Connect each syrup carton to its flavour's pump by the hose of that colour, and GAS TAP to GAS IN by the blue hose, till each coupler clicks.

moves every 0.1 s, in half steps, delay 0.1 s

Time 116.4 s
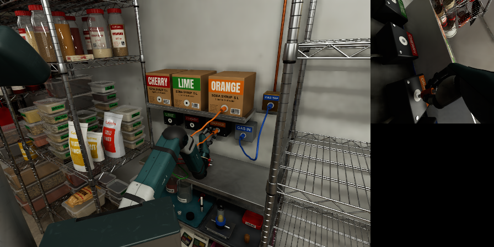C522 R534619505573475564456412516013t515530624i524556626m506560624e486584418

R503498506t503522492i498490496m499490496
Rt503523492m499489496
R505500508i498489496
R506502510
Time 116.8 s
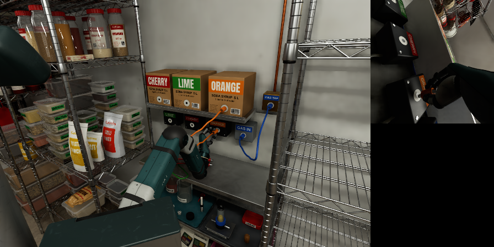C522 R534619505573475564456412516012t515530624i524555626m506560625e486584418

R505502512
R504502514
hold
hold
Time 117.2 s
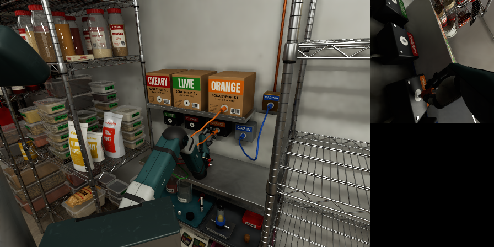C522 R534620506573475564456412516012t515531624i525555626m505560625e486584419

hold
R504500509
R501500505
R499500502
R496500500
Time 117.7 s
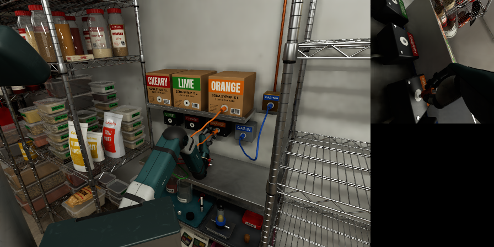C522 R534620505573475564456412516012t515531624i525555626m505560625e486584419

R493500496
R493496496
R497490498
R498490499
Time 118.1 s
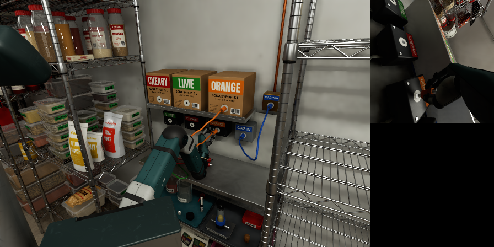C522 R533619505573475564456412516012t516531624i525555626m505560625e485583418

hold
hold
R502500504
R503500506
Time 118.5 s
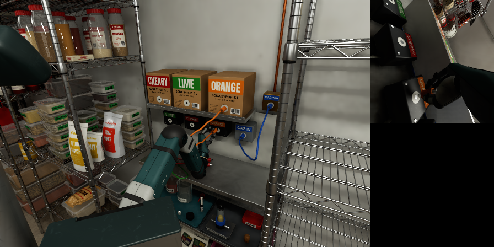C522 R533618505573475564456412516012t516531624i525555626m505560625e485583418

R505500508
R505498508
R500500500
Rt504522492i496489495m500488495
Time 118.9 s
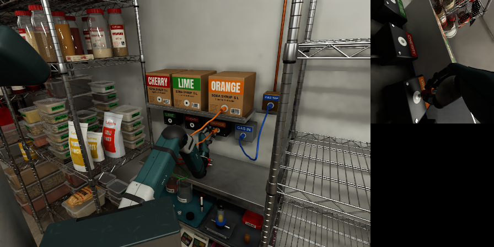C522 R533618505573475564456412516012t516531624i525555626m505561625e485583418

hold
hold
hold
hold
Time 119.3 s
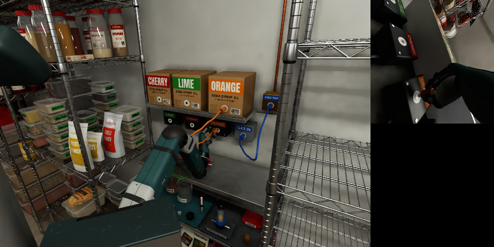C522 R533618505573475564456412516012t517531624i524556626m505560625e485583418

R502502501
R501504503498502499500
R500502504
R497498505
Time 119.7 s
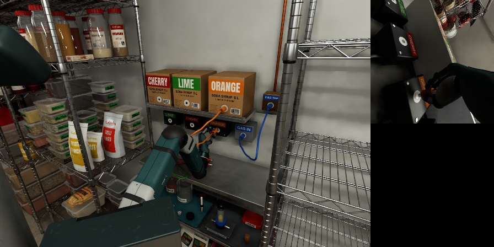C522 R533619505573475563456412517012t517531624i524556626m505560625e485583418

R497494505
R500494504t501523492m500490495
R503492502
R506494501
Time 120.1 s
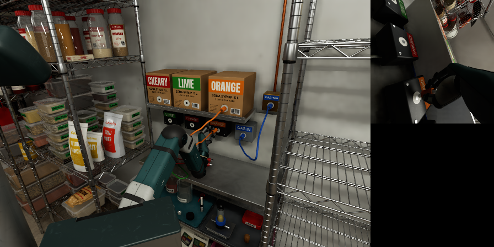C522 R533618506573475563456412517012t516531624i524555626m505560625e485582418

R507498500
R507502500
R507504500
R506506501
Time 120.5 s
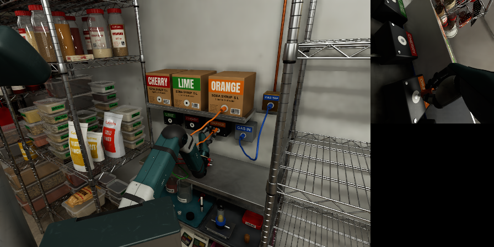C522 R533618505573475563456412517012t516531624i524556625m505560625e485582418

R502508504
R499506506
R500500507
R502496508
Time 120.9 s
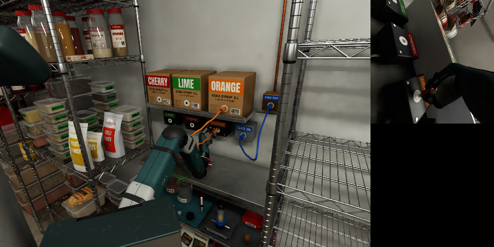C522 R533619506573475563456412517012t516531624i524555625m505560624e485583418

R505496508
hold
hold
hold
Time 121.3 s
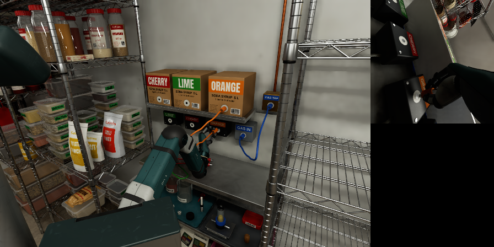C522 R533618506573475563456412517012t515531624i524555625m505560624e485583418

R501500505
R499500502
R497498498
R494498494
R496504495
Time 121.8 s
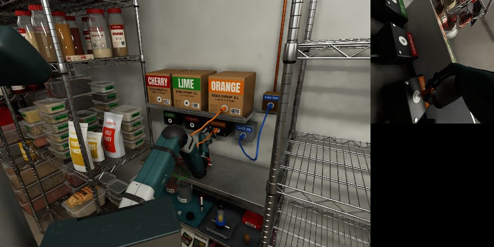C522 R533618505573475563456412517012t516531624i524555625m505560625e485582418

R499510497
R500512500
R498512499
R498510499
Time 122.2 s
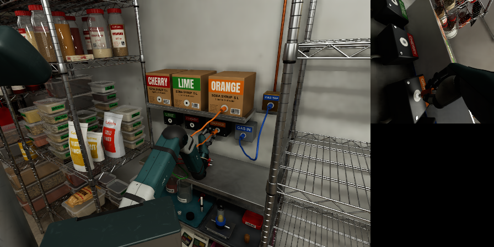C522 R533620505573475563456412517012t516531624i524555625m505560625e485583418

hold
R500502500
R502500501
R502500504
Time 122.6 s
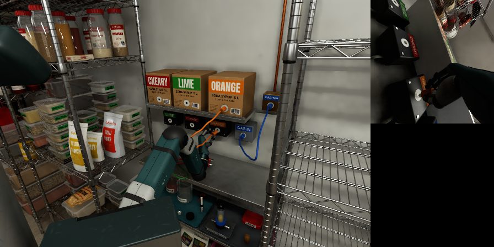C522 R533621505573475563456412517012t516531624i524555625m505560625e485584419

R505500508
R505500508
R505500508
R500500500
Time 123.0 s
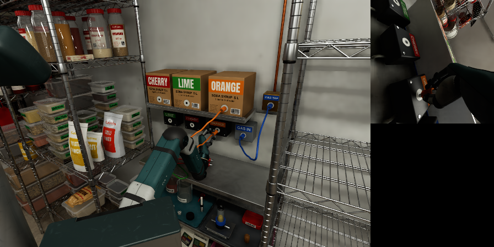C522 R533621506573475563456412517012t516531624i524555625m505560624e486585419

hold
hold
Rt501522492
hold
hold
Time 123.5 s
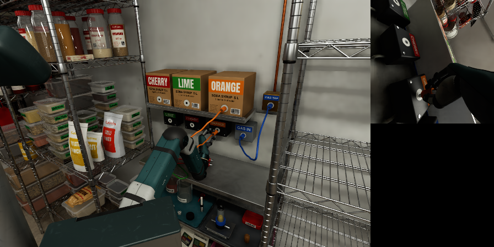C522 R533621506573475563456412517012t516531624i524555625m505560624e486585419

R501504503
R501506503502498501500
R500504504
R497500505
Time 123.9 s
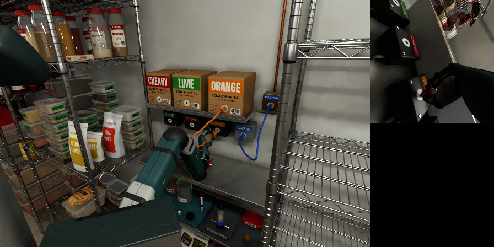C522 R533622506573475564456412516012t515531624i524555625m505560624e486586419

R497498505
R501494503
R503494499
R505494499
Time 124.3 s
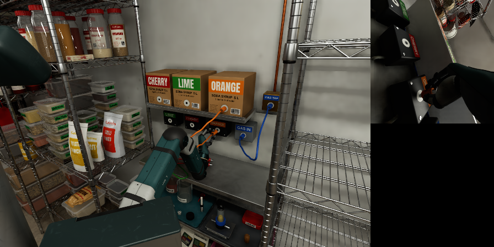C522 R533621506573475564456412516012t515531624i524555625m505560625e486585419

R506498497
R506502497
R504506498
R503508499
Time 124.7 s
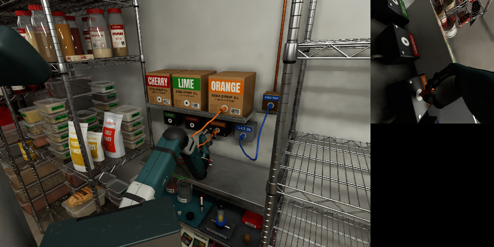C522 R534621506573475564456412516012t515531624i524555625m505560625e486585419

R502508501
R500506504
R501502505
R504498505
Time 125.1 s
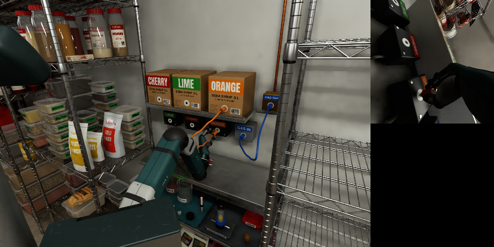C522 R533622506573475564456412516012t515531624i524555625m505560624e486586420

hold
R505500503
hold
hold
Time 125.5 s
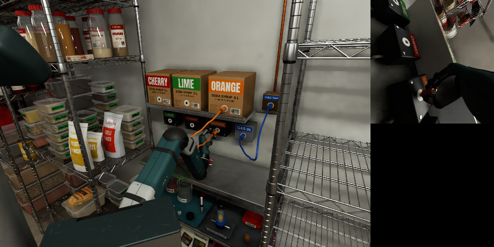C522 R534621506573475564456412516012t515531624i524555625m505560624e486586420

R503500502t502526489i497486494m500488495
R505498503t503531487i496484493m500486494
R505498503499500502500t503532486m500485494
R508496502i496484493
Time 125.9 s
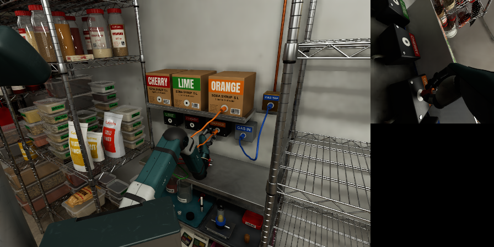C522 R534621507573475564456412516011t515531624i523555625m505561625e486586419

R510496503
R510494506
R511498509m500483492
R512500512
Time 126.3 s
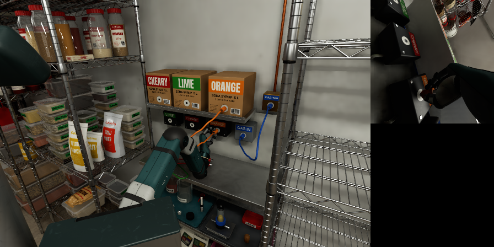C522 R534620507573476564457411516011t514532624i524554625m506562626e486585419

R512500512
R512502514
R513502517t507531487
R514500520
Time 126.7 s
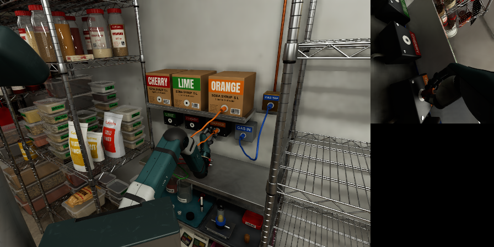C522 R535620508573475564456411516011t512532623i524553625m508562626e486586420

R516500521t507530487
R520498521
hold
R514498515
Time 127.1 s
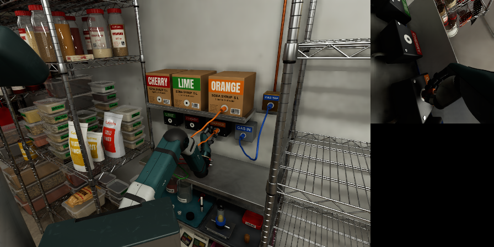C522 R536620509573476564456411516011t512531624i524552624m508561625e487587420

hold
hold
R504500505500500500500t503517495i498493497m498492497
R497500494t500501500i500500501m500499500
R497500494t500498500i500502500m500502500
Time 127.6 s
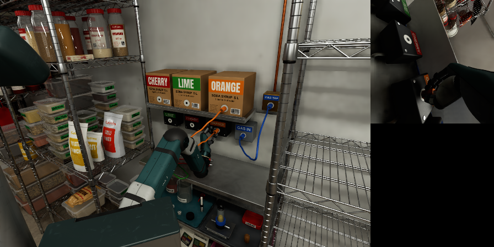C522 R536620509573476564457411516011t511530624i524552624m507561625e486587420

Rt500496500i500504500m501504500
R499498497t501491499i501514500m500509499
R494500499499498502500t502492500i501517500m500509500
R466504498495494504500t503496501i500515500m499504500
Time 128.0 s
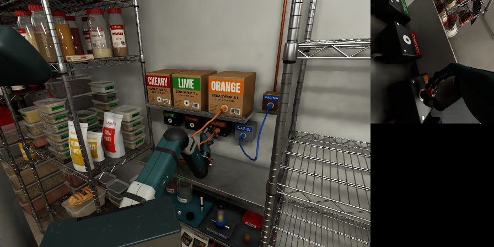C522 R535620508573476564457411516030t512522623i525565625m508570625e486586419

R438506496489490507500t502501501i499506500
R438504487481490512500
R456504476473490519500t501499500i500502500m499503500
R469506470469492521500
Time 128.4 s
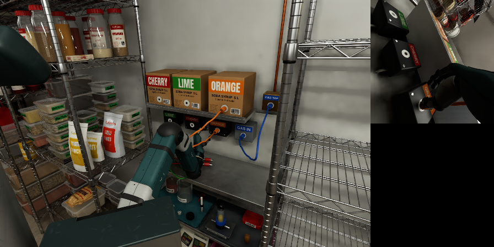C522 R525622507570487570461410522033t514523624i524571625m507570625e482580417

R470510468468494523500
R470516468468494523500
R469520466468494523500
R469524466468494523500
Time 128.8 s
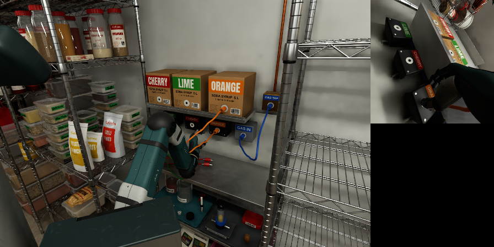C522 R518626499566518573476413543037t515521624i524573625m506574625e474563405

R469528466468494523500
R468532465468496523500
R468534465467496525500
R465534465469496526500
